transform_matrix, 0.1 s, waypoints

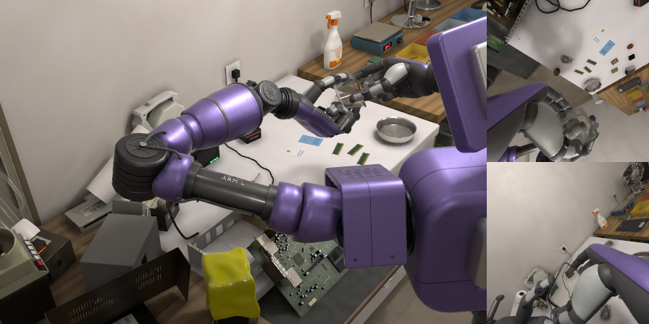R 678 237 365, -5 94 -33, 99 -1 -16, 76, tips 26 11 218, 26 152 219, 11 76 116, -17 71 103, -38 71 94. L 664 255 356, 55 -82 18, 12 29 95, 76, tips 26 -27 218, 42 -128 219, 11 -130 220, -17 -74 98, -39 -73 89. Camera -894 619 1236, 82 -2 -58, -6 -100 -5
right matrix: 0.156 0.987 -0.048 0.678 0.337 -0.008 0.942 0.237 0.929 -0.163 -0.333 0.365; gripper: 0.076; thumb: 0.026 0.011 0.218; index: 0.026 0.152 0.219; middle: 0.011 0.076 0.116; ring: -0.017 0.071 0.103; little: -0.038 0.071 0.094
left matrix: 0.829 0.121 0.545 0.664 0.497 0.287 -0.819 0.255 -0.256 0.950 0.177 0.356; gripper: 0.076; thumb: 0.026 -0.027 0.218; index: 0.042 -0.128 0.219; middle: 0.011 -0.130 0.220; ring: -0.017 -0.074 0.098; little: -0.039 -0.073 0.089

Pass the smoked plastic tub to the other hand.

right matrix: 0.156 0.987 -0.048 0.678 0.336 -0.008 0.942 0.237 0.929 -0.163 -0.333 0.365; gripper: 0.062; thumb: 0.027 0.019 0.219; index: 0.027 0.143 0.220; middle: 0.011 0.077 0.111; ring: -0.017 0.072 0.100; little: -0.038 0.072 0.090
left matrix: 0.832 0.124 0.541 0.665 0.495 0.275 -0.824 0.255 -0.251 0.954 0.167 0.355; gripper: 0.061; thumb: 0.026 -0.029 0.218; index: 0.042 -0.127 0.219; middle: 0.011 -0.128 0.220; ring: -0.017 -0.075 0.098; little: -0.037 -0.072 0.090
